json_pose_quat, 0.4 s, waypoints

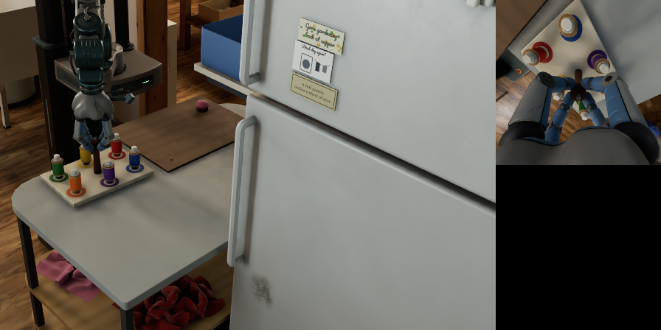R 537 -344 114, -1 0 -100, 16 -99 0, 22, tips 0 -20 156, 20 0 157, 0 21 157, -21 0 157. Camera 1808 -1103 988, -57 62 -54, 70 71 7
{"arm": {"position": [0.537, -0.344, 0.114], "rotation": [0.001, 0.997, 0.083, -0.003], "gripper": 0.022, "thumb": [0.000, -0.020, 0.156], "index": [0.020, 0.000, 0.157], "middle": [0.000, 0.021, 0.157], "ring": [-0.021, 0.000, 0.157]}}

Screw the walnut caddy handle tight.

{"arm": {"position": [0.536, -0.344, 0.116], "rotation": [0.000, 0.941, -0.338, -0.001], "gripper": 0.007, "thumb": [0.000, 0.006, 0.140], "index": [-0.018, 0.000, 0.128], "middle": [0.000, -0.020, 0.127], "ring": [0.019, 0.000, 0.128]}}
